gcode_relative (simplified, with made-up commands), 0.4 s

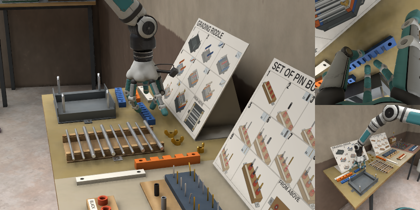R 693 86 33, 0 0 -100, -99 10 0, 34, tips 0 -25 147, 111 -36 131, 14 20 146, -14 20 146, -111 -36 131. Base. Camera 173 -1369 578, 34 88 -33, 93 -37 -1

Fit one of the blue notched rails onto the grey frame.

G91 G1 X0.0 Y-0.2 Z-13.6 A-0.1 B0.2 C0.0 S34.2
